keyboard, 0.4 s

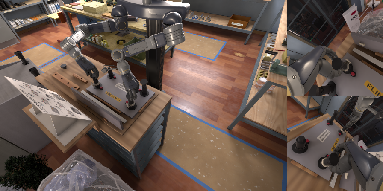R -372 609 745, 0 100 0, 85 0 -53, 42, tips 15 18 124, 24 75 125, 6 75 125, -10 40 63, -21 39 57. L -102 608 548, 0 100 0, -53 0 85, 42, tips 15 -17 124, 24 -75 126, 6 -73 125, -10 -41 64, -21 -39 58. Base. Camera 1605, -3 75 67, 100 4 0

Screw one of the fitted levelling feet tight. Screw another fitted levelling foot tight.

R> a1 s1 e39 x15 index 0 -1 0 middle 0 -1 0 ring 0 1 -5 little 1 1 -2 L> s1 e37 x15 thumb 0 -1 -1 index 0 1 0 middle 0 1 -1 ring 0 0 -3 little 0 -1 -2
